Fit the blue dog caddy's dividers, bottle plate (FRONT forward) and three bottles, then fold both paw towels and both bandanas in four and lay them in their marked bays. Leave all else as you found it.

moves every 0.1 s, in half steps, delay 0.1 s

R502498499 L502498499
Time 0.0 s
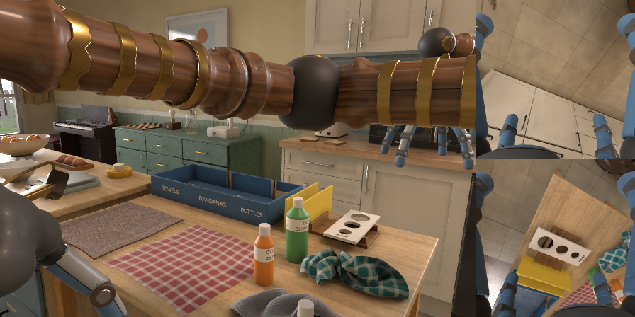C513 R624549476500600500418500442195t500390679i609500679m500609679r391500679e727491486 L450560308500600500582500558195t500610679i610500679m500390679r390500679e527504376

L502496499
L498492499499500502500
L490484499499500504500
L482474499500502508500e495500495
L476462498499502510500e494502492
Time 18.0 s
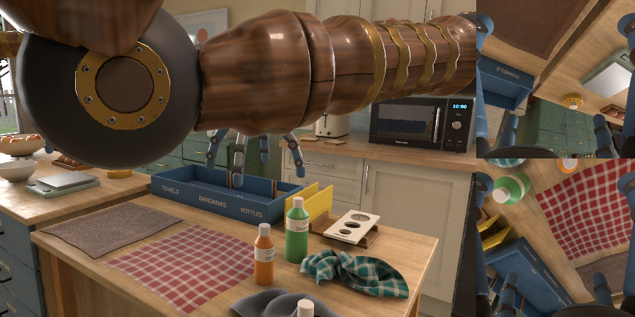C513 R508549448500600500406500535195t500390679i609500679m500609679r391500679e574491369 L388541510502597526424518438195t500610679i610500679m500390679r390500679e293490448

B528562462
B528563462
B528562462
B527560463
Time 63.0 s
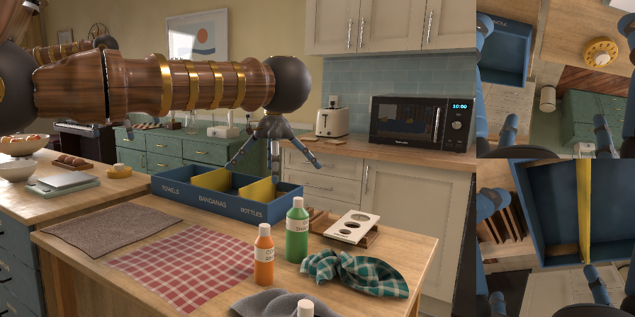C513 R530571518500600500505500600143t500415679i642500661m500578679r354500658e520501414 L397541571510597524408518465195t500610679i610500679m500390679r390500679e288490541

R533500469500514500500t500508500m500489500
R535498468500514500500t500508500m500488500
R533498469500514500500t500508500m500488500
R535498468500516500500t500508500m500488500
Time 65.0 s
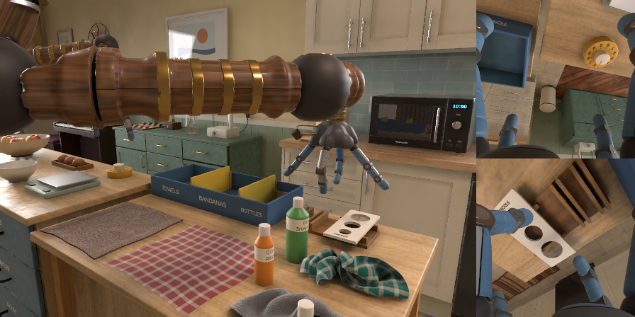C513 R568573487500600500558500582088t500446679i637500665m500553679r355500658e530502389 L398541570510597524408518465195t500610679i610500679m500390679r390500679e288490541

R529518475501508498500
R527522476i505500496e501506498
R525528478i504500496
R522530479
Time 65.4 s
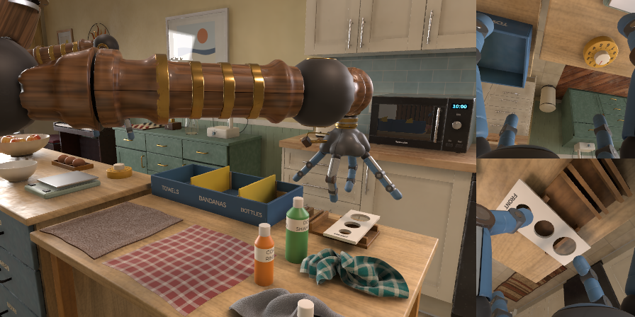C513 R575578482500600500561500580088t500446679i643500661m500553679r355500658e530504387 L398541570510597524408518465195t500610679i610500679m500390679r390500679e288490541

R520534480i504500496
R519534482
R519530484
R514526485
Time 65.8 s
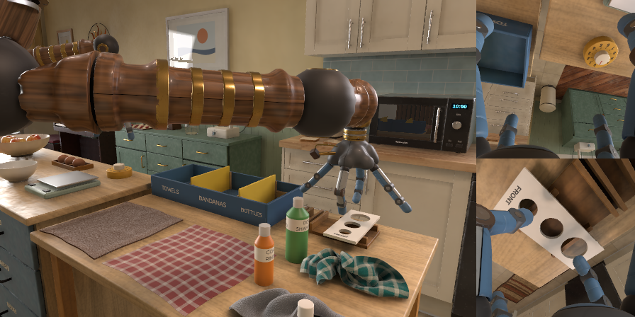C513 R579585479500600500560500580088t500446679i642500661m500553679r355500658e531509386 L398541570510597524408518465195t500610679i610500679m500390679r390500679e288490541

R509518490
R504510493
R501504496
hold
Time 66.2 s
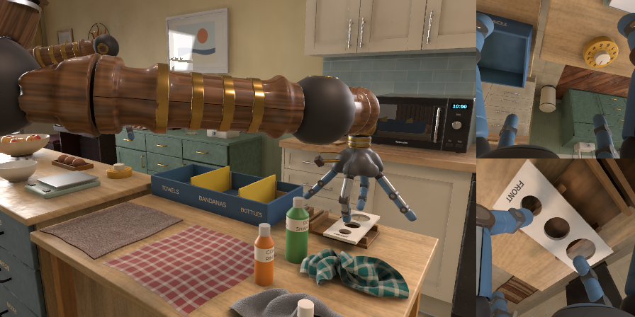C513 R581589477500600500560500580088t500446679i642500661m500553679r355500658e530511385 L398541570510597524408518465195t500610679i610500679m500390679r390500679e288490541

hold
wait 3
R496496499
L499498498
hold
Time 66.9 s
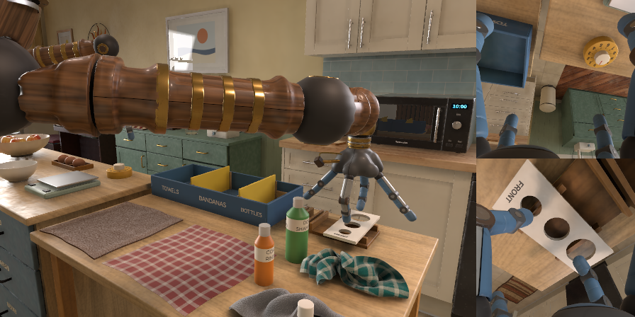C513 R580588478500600500560500580088t500446679i642500661m500553679r355500658e530511385 L398541570510597524408518465195t500610679i610500679m500390679r390500679e288490541

hold
R499504498
R498510499
R498518499
R499526498
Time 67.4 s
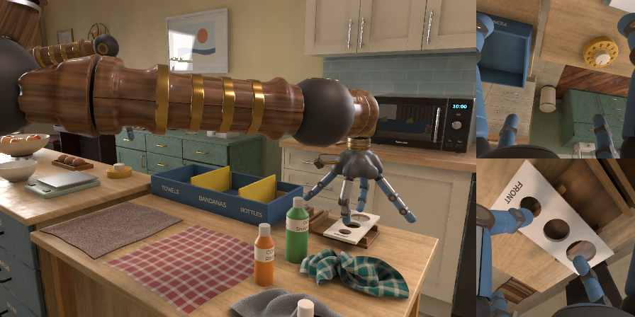C513 R581591478500600500560500580088t500446679i643500661m500553679r355500658e530512386 L398541570510597524408518465195t500610679i610500679m500390679r390500679e288490541

R499530498e494514513
R499528498
R495516495
R492508490
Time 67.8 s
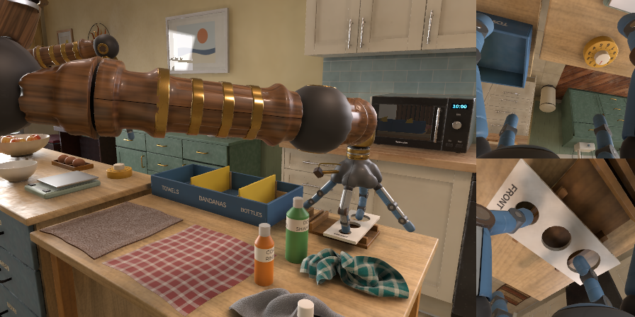C513 R580597478500600500560500580088t500446679i643500661m500553679r355500658e530514386 L398541570510597524408518465195t500610679i610500679m500390679r390500679e288490541

R492502490
R492504490
R494504492
R494506492
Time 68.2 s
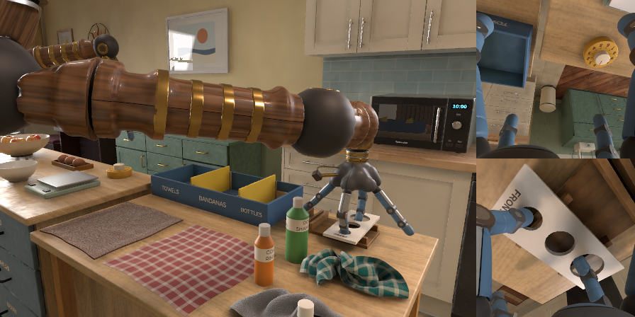C513 R579598476500600500560500580088t500446679i643500661m500554679r355500658e530515383 L398541570510597524408518465195t500610679i610500679m500390679r390500679e288490541

R495504495
R497502495
hold
hold
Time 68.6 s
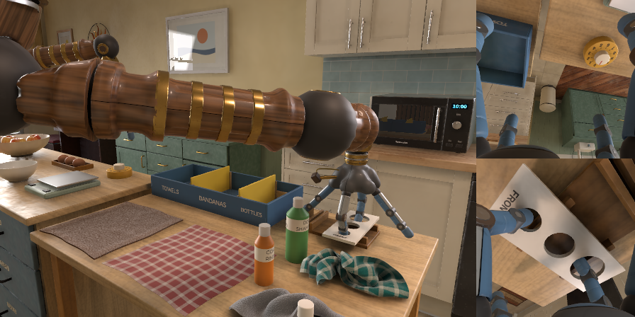C513 R579599475500600500560500580088t500446679i643500661m500554679r355500658e530516382 L398541570510597524408518465195t500610679i610500679m500390679r390500679e288490541

hold
Rt500505500i503500497m500495500
hold
Rt500505500m500495500
Rt500505500i504500496m500495500
Rt500505500m500495500
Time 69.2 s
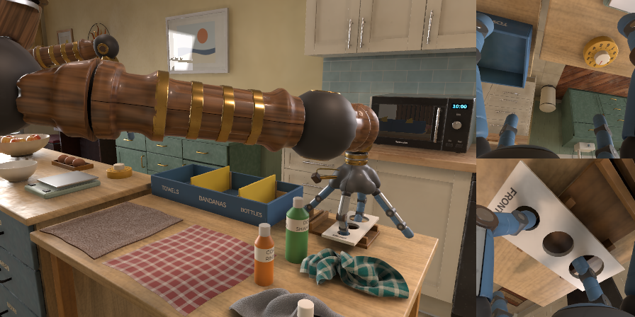C513 R579599475500600500560500580078t500452679i641500662m500549679r355500658e530516382 L398541570510597524408518465195t500610679i610500679m500390679r390500679e288490541

Rt500505500m500495500
Rt500503499m500495499r500500499
Rt500509496i502500499m500486495r503500502
Rt500515494i498500502m500477491r506500505
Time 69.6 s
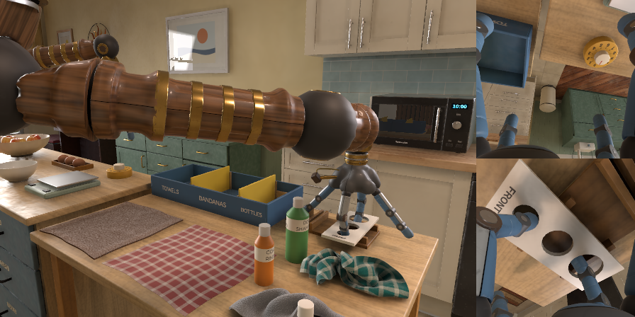C513 R579599475500600500560500580074t500454679i641500662m500547680r356500660e530516382 L398541570510597524408518465195t500610679i610500679m500390679r390500679e288490541

Rt500517493i494500505m500475490r507500505
Rt500517494i492500506r506500504
Ri491500506r504500503
Ri494500505r501500501
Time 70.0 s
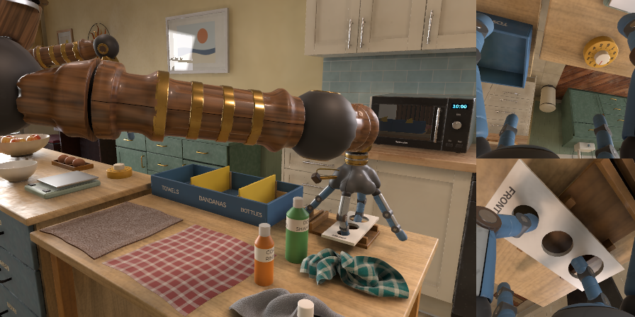C513 R579599475500600500560500580071t500456678i633500668m500546679r371500671e530516382 L398541570510597524408518465195t500610679i610500679m500390679r390500679e288490541

Ri492500505r499500499
Ri492500505
hold
Ri494500503r504500502
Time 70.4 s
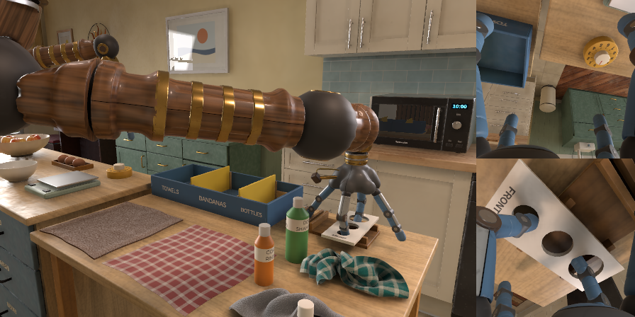C513 R579599475500600500560500580071t500456678i628500671m500546679r371500671e530516382 L398541570510597524408518465195t500610679i610500679m500390679r390500679e288490541

Rr505500503
Ri494500503r506500503
R499498496i493500504r505500503
R499494498
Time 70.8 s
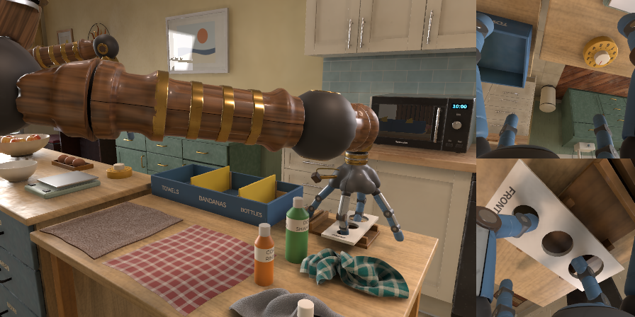C513 R579599475500600500560500580071t500456678i626500672m500546679r377500674e530516382 L398541570510597524408518465195t500610679i610500679m500390679r390500679e288490541

R499488498i493500504r504500502
R499484498
R499476498
R498468499
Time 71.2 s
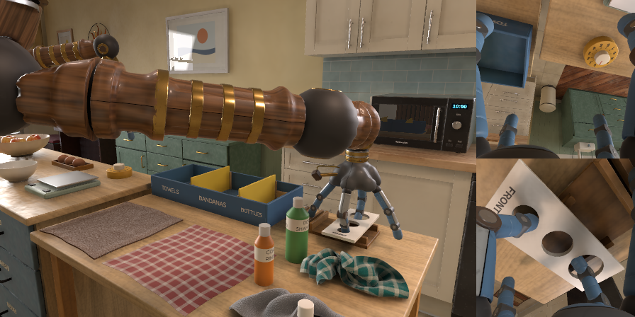C513 R579596475500600500561500580071t500456678i620500676m500546679r381500676e531515382 L398541570510597524408518465195t500610679i610500679m500390679r390500679e288490541

R498462499i498500500r502500500e501480513
R496458499e502476515
R498456499i498500501r502500501e499480510
R498458499i498500501r502500501e499482510
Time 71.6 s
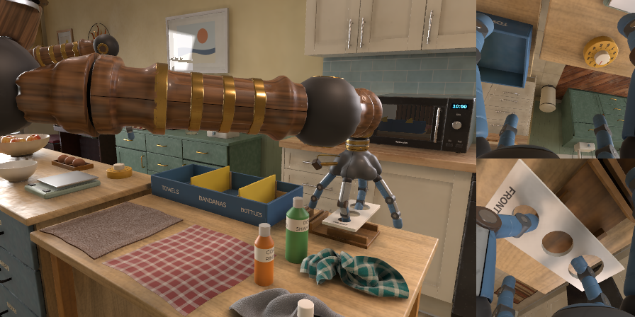C513 R579587475500600500561500580071t500456678i618500676m500546679r383500676e531510381 L398541570510597524408518465195t500610679i610500679m500390679r390500679e288489541

R498458499
R496458499
R491460504
R480462513
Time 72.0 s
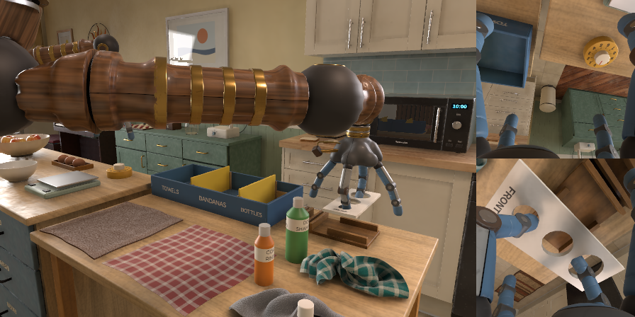C513 R578579475500600500561500580071t500456678i616500677m500546679r385500677e532505381 L398541570510597524408518465195t500610679i610500679m500390679r390500679e288490541

R467470524
R456482534e494488530
R450492541
R448494542
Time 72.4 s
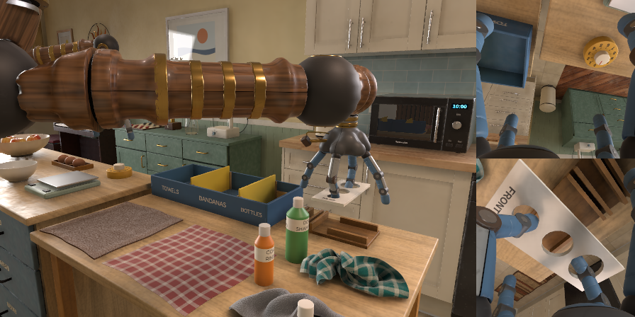C513 R569575483501600500561500580071t500456678i616500677m500546679r385500677e531503385 L398541570510597524408518465195t500610679i610500679m500390679r390500679e288490541

R446496540
R446500540
R448498540e489500541
R448498540e489496543
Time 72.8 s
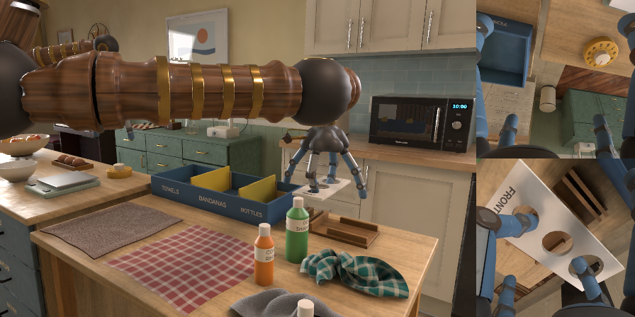C513 R559575491501600500561500580071t500456678i616500677m500546679r385500677e530504389 L398541570510597524408518465195t500610679i610500679m500390679r390500679e288490541

R448498540
R446498541
R448496540
R448498540
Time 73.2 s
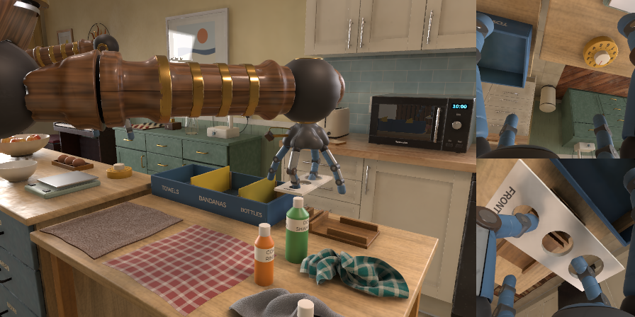C513 R548575501500600500560500580071t500456678i616500677m500546679r385500677e528503396 L398541570510597524408518465195t500610679i610500679m500390679r390500679e288490541

R448498540e482500543
R448498540e481500549
R448498540e480498544
R448498540
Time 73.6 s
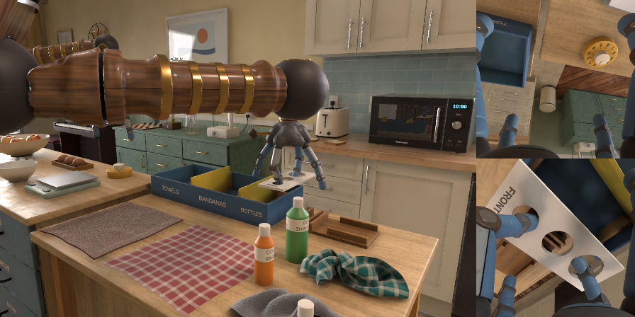C513 R535575511500600500561500580071t500456678i616500677m500546679r385500677e524503407 L397541570510597524408518465195t500610679i610500679m500390679r390500679e288490541

R453500535
R459512529
R475522518
R488524505
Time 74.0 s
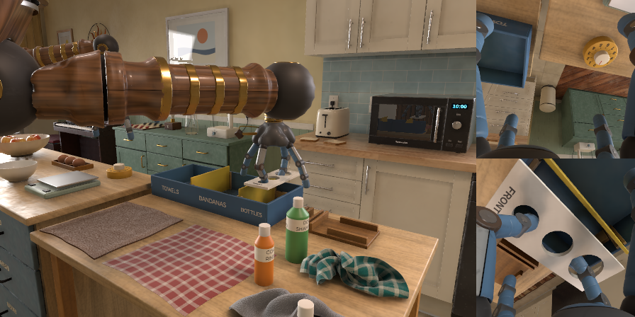C513 R527577518500600500561500580071t500456678i616500677m500546679r385500677e521504412 L397541571510597524408518465195t500610679i610500679m500390679r390500679e288490541

R499522498
R501518496
R501512496
R499508496
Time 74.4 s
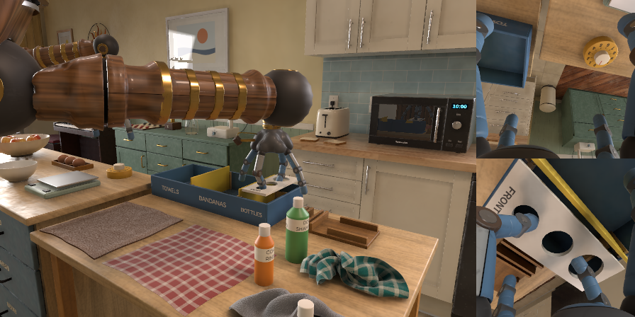C513 R527582518500600500561500580071t500456678i616500677m500546679r385500677e520508414 L397541570510597524408518465195t500610679i610500679m500390679r390500679e288490541

hold
R499500498
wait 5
R501498496
hold
R501498496
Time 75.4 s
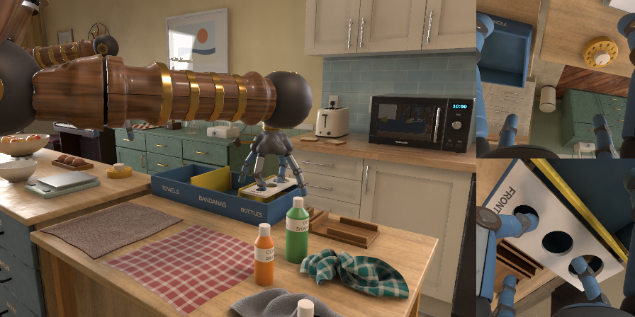C513 R527583518500600500560500580071t500456678i616500677m500546679r385500677e520508413 L397541570510597524408518465195t500610679i610500679m500390679r390500679e288490541

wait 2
R499500496
R499502496
R501506498e494500507
R501510498
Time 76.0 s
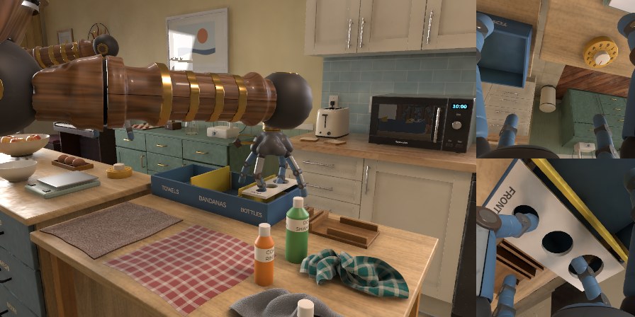C513 R527584518500600500560500580071t500456678i616500677m500546679r385500677e520508413 L397541571510597524408518465195t500610679i610500679m500390679r390500679e288489541

R499512496
R499514496
R501512498
R501510498
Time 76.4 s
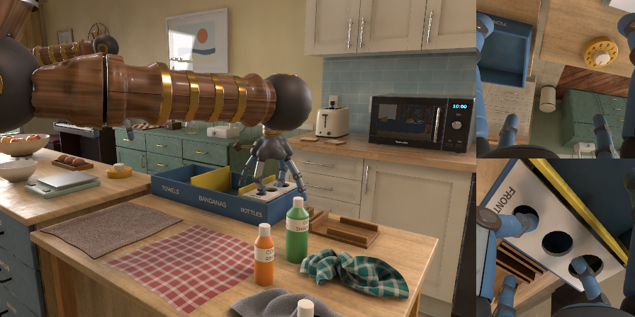C513 R527587518500600500560500580071t500456678i616500677m500546679r385500677e520510413 L397541571510597524408518465195t500610679i610500679m500390679r390500679e288489541

R501506496
R501502496
R499500498
hold
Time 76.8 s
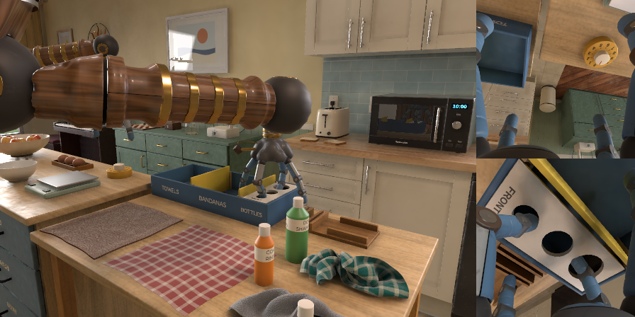C513 R527588518500600500560500580071t500456678i616500677m500546679r385500677e520511413 L397541570510597524408518465195t500610679i610500679m500390679r390500679e288489541

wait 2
R501500496
R501502496
R501508496
R499512498
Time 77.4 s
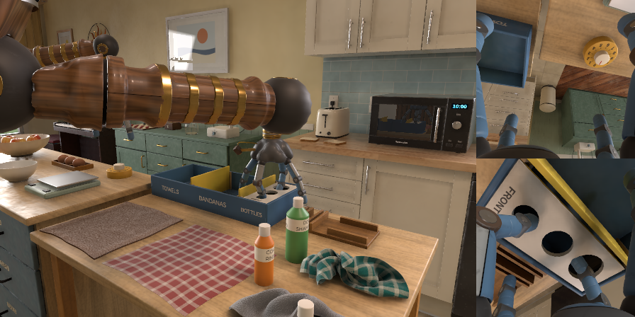C513 R527589518500600500560500580071t500456678i616500677m500546679r385500677e520511413 L397541570510597524408518465195t500610679i610500679m500390679r390500679e288489541

R499514498
R499514498
R501514498
R501512496
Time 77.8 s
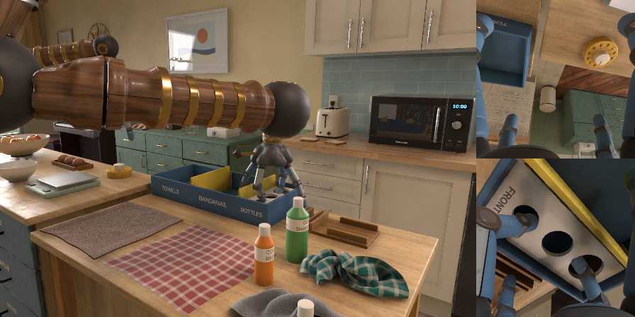C513 R527593518500600500560500580071t500456678i616500677m500546679r385500677e520514414 L397541571510597524408518465195t500610679i610500679m500390679r390500679e288489541

R501508496
hold
R499500498
hold
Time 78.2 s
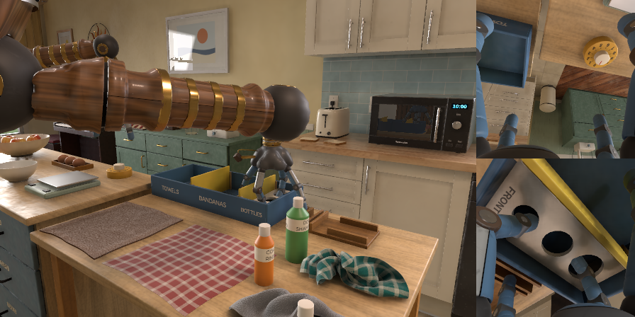C513 R527595518500600500560500580071t500456678i616500677m500546679r385500677e519514414 L397541570510597524408518465195t500610679i610500679m500390679r390500679e288489541

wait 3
R499500496
hold
R501502498
R501504498
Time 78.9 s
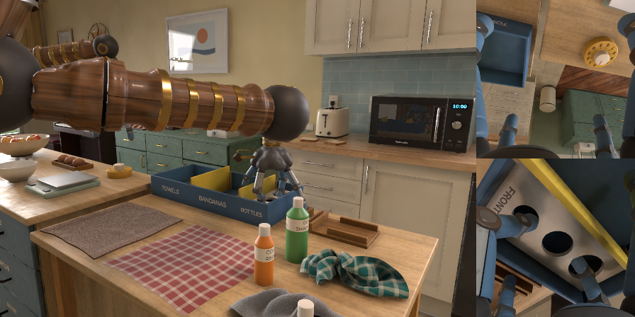C513 R527595518500600500560500580071t500456678i616500677m500546678r385500677e519515414 L397541570510597524408518465195t500610679i610500679m500390679r390500679e288489541

R499506498
R499506496
R501506496e497500512
hold
hold
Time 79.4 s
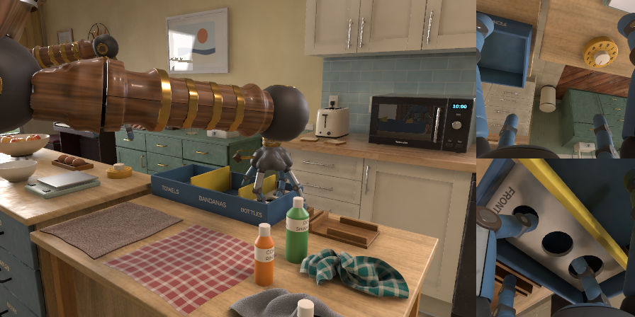C513 R527595518500600500560500580071t500456678i616500677m500546678r385500677e519514414 L397541570510597524408518465195t500610679i610500679m500390679r390500679e288490541

R499506498
hold
Rt500512496m500481494
Rt500504499m500493499
Rt500499500m500501500
Rt500499500m500501500
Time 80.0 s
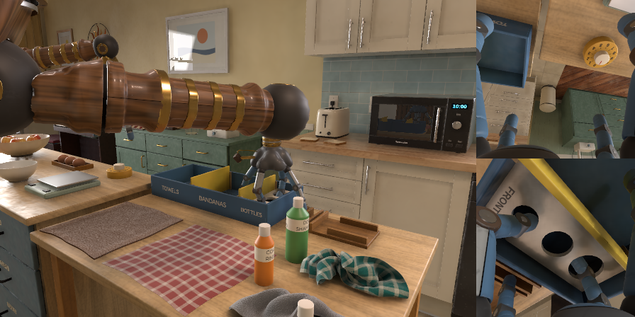C513 R527595518500600500560500580073t500454679i616500677m500547679r385500677e519514414 L397541570510597524408518465195t500610679i610500679m500390679r390500679e288490541

Rt500498500m500502500
Rt500498500m500502500
Rt500496500m500504500
Rt500496500i509500496m500503500r491500496
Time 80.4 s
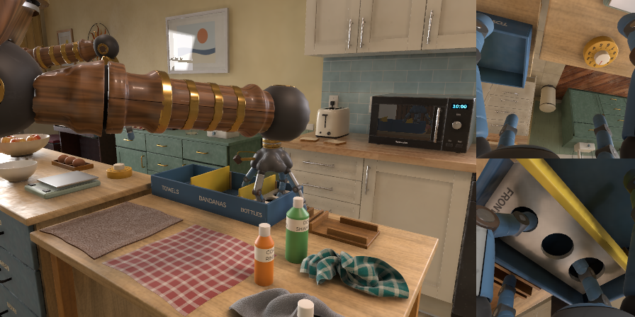C513 R527596518500600500560500580079t500452679i616500677m500550679r385500677e520514414 L397541571510597524408518465195t500610679i610500679m500390679r390500679e288490541

Ri517500491r481500490
Rt500498500i520500488m500501500r477500486
Ri519500487r481500487
R501496498i514500490r488500491
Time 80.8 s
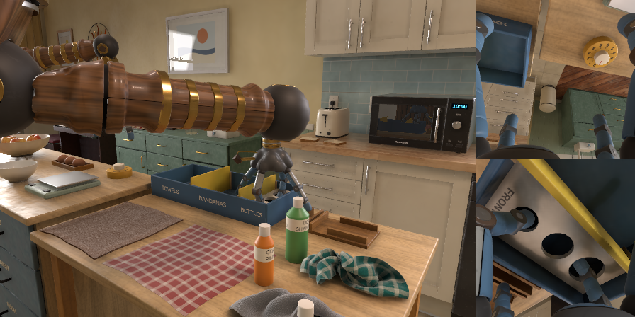C513 R527596518500600500560500580084t500448679i636500666m500552679r363500665e520514414 L397541571510597524408518465195t500610679i610500679m500390679r390500679e288490541

R501494496i509500492r492500494
R499492496r496500496
R499492498i503500497r498500498
Rr497500497
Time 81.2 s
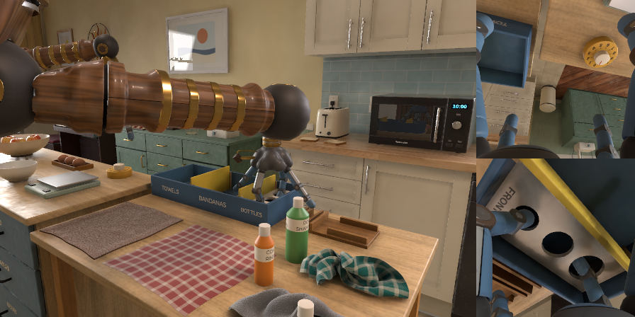C513 R527595518500600500560500580084t500448679i641500662m500552679r358500661e520514414 L397541570510597524408518465195t500610679i610500679m500390679r390500679e288490541

Ri505500496r497500497
R501498496i505500496r495500496
Ri504500496
Ri502500498r496500496
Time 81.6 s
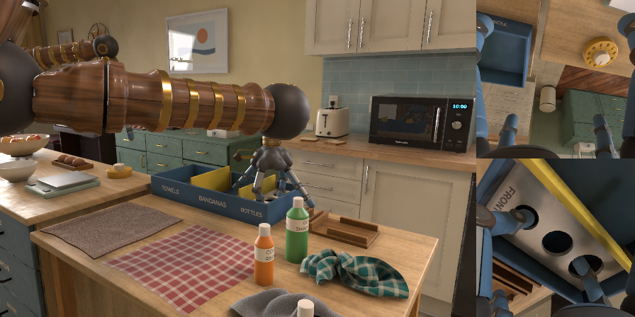C513 R527595518500600500560500580084t500448679i645500659m500552679r355500659e520514414 L397541571510597524408518465195t500610679i610500679m500390679r390500679e288490541

Ri502500498r499500499
Ri504500497
hold
Ri502500498
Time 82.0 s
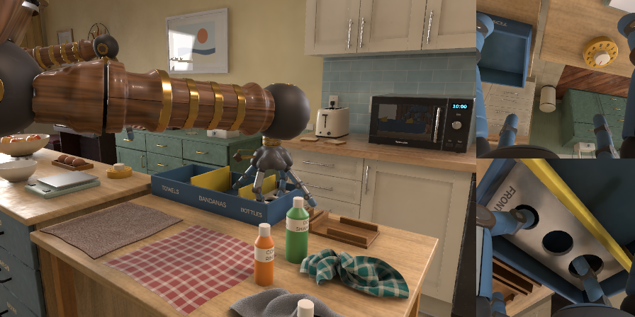C513 R527595518500600500560500580084t500448679i646500658m500552679r354500657e520514414 L397541570510597524408518465195t500610679i610500679m500390679r390500679e288490541

hold
hold
R499494498
R499486498
R499476498
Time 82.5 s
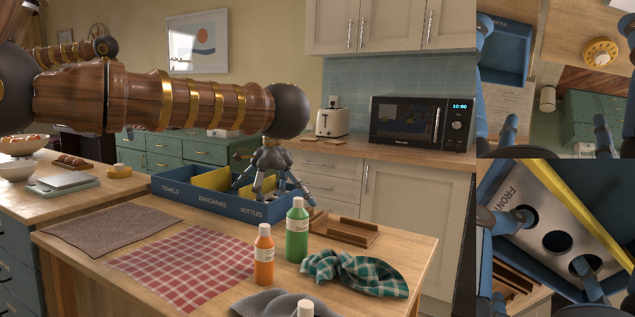C513 R527593518500600500560500580084t500448679i646500657m500552679r354500657e520513414 L397541571510597524408518465195t500610679i610500679m500390679r390500679e288490541

R501466496
R501458496
R501454498e497474510
R499452498
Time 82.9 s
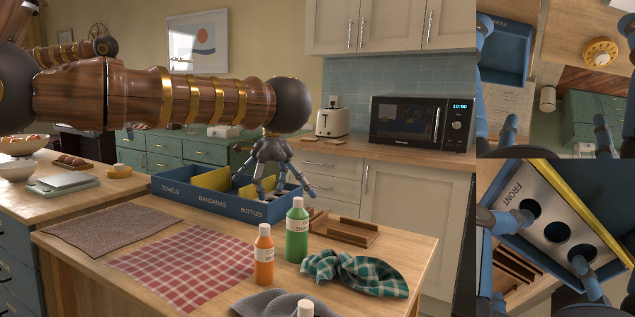C513 R527585518500600500561500580084t500448679i646500657m500552679r354500657e520509413 L397541570510597524408518465195t500610679i610500679m500390679r390500679e288490541

R499450498
R501450496
R501452496
R499458496
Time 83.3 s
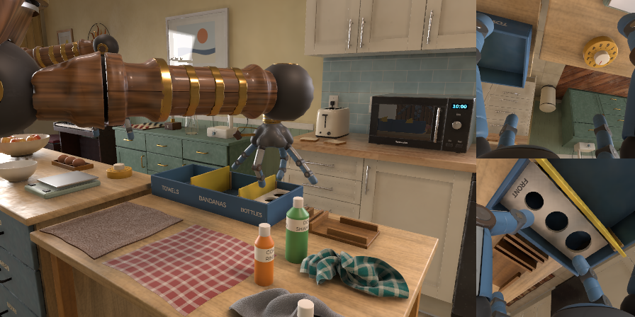C513 R527575518500600500560500580084t500448679i646500657m500552679r354500657e521504413 L397541570510597524408518465195t500610679i610500679m500390679r390500679e288490541

R499462498
R501474498e495484511
R501484498
hold
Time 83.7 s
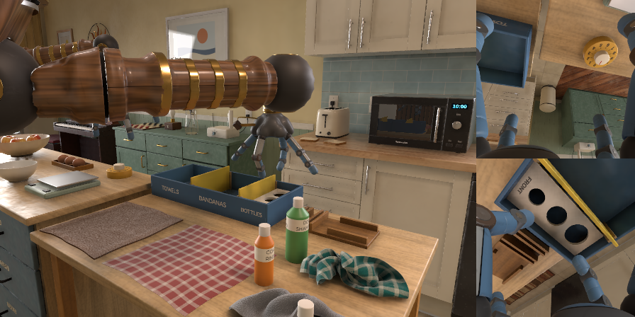C513 R527569518500600500561500580084t500448679i646500657m500552679r354500657e521501413 L397541571510597524408518465195t500610679i610500679m500390679r390500679e288490541

R499498496
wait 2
Rm500501500
Rt500492502i495500504m500509502r505500504
Rt500478504i483500512m500527504r516500512
Rt500455503i472500518m500540503r528500518
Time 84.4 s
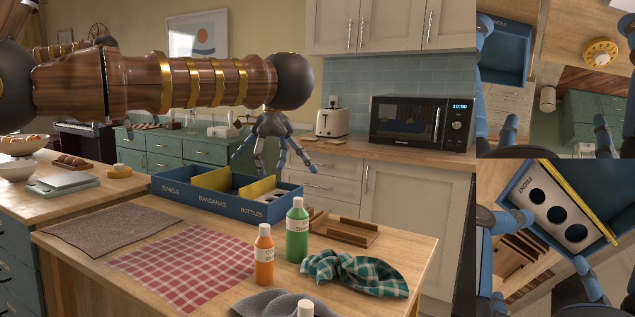C513 R527569518500600500560500580093t500444680i644500659m500556680r356500660e521500413 L397541570510597524408518465195t500610679i610500679m500390679r390500679e288490541

Rt500454499i470500517m500548498r530500517
Rt500469497i478500511r522500511
Rt500484496m500519496
Rt500492498
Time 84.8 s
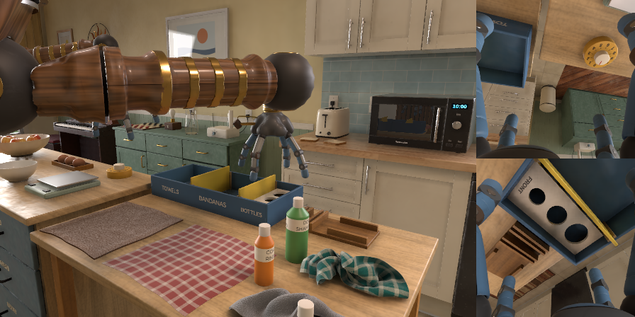C513 R527569518500600500560500580192t500395681i612500678m500606680r387500678e521500413 L397541570510597524408518465195t500610679i610500679m500390679r390500679e288489541

hold
Rt500499499
Rt500506500i497500500m500498500r503500500
R502496494t500511500i491500500m500492500r509500500
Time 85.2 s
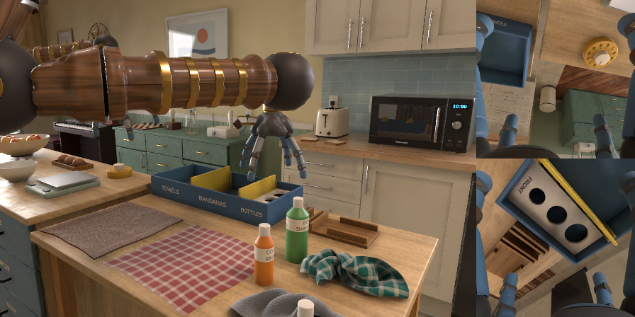C513 R527569518500600500560500580195t500390679i610500679m500609679r390500679e521500413 L397541570510597524408518465195t500610679i610500679m500390679r390500679e288490541

R500494492t500512500i488500500m500489500r512500500
R502490486500496500500t500510500i489500500m500489500r511500500
R503486480500494500500t500507500i489500500m500490500r511500500
R504482476500492500500t500505500i489500500m500489500r511500500
